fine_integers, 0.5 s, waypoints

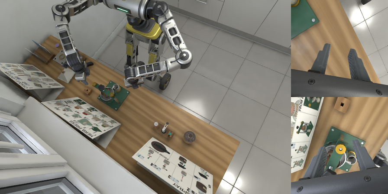R 544 -51 243, 9 -12 -99, -83 -56 -1, 50. L 408 221 149, -10 -9 -99, -70 72 0, 36. Base. Camera 699 616 1128, -24 -29 -93, -51 85 -13
54419,-5058,24312,27096,-14454,2096,5035,40752,22119,14884,11311,-27957,740,3574,0,0,0

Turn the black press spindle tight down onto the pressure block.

55166,-16381,24592,28728,-9010,4761,5035,40749,22118,14871,11313,-27959,732,3574,0,0,-1
